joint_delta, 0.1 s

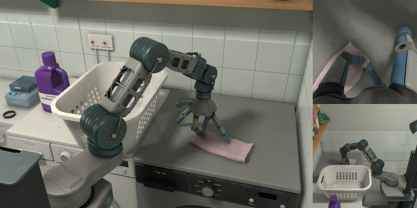R joints 22 12 38 89 1 56 -15, 570 -307 23, -3 1 -100, 94 -34 -4, 5, tips 0 -12 153, 114 0 146, 0 12 153, -114 0 147. Torso joints 579. Camera -529 -492 811, 81 28 -51, 31 -95 -3

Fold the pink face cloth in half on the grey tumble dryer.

R499505488520497486499495t500505497i493500505m500488494r507500505
